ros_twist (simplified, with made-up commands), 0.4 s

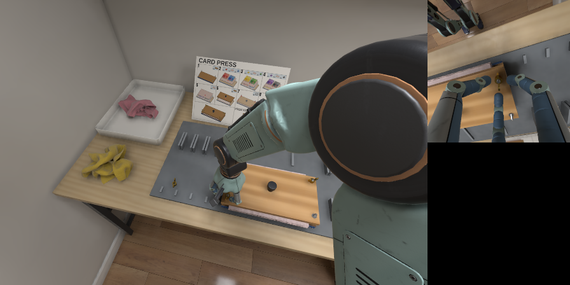R 326 246 105, 0 -1 -100, 73 68 0, 33, tips 0 -24 146, 21 12 147, -21 12 146. Base. Camera 44 227 738, 60 14 -79, 23 -97 0

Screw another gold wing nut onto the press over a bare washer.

twist: {linear: {x: 0.000, y: 0.000, z: 0.000}, angular: {x: 0.00, y: 0.01, z: 2.18}}
gripper: {position: 0.033}
thumb: {thumb_x: 0.000, thumb_y: 0.000, thumb_z: 0.000}
index: {index_x: 0.000, index_y: 0.000, index_z: 0.000}
middle: {middle_x: 0.000, middle_y: 0.000, middle_z: 0.000}
cmd_vel: {linear: {x: 0.000, y: 0.000}, angular: {z: 0.000}}
